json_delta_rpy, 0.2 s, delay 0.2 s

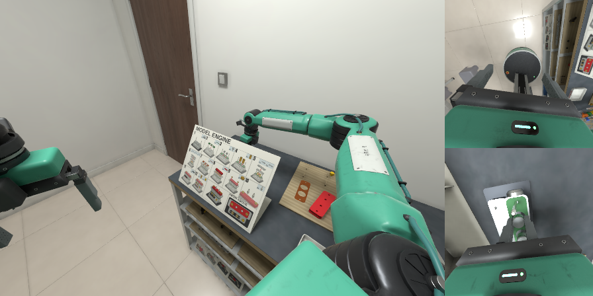R 637 -529 86, 7 2 -100, 26 -97 0, 24. L 411 122 318, 0 0 -100, 0 -100 0, 110. Base. Head -32 33. Camera 130 -49 562, 71 -44 -55, -53 -85 0

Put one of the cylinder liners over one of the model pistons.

{"right": {"position": {"x": 0.2, "y": -0.2, "z": 0.6}, "grip": 0.34}}
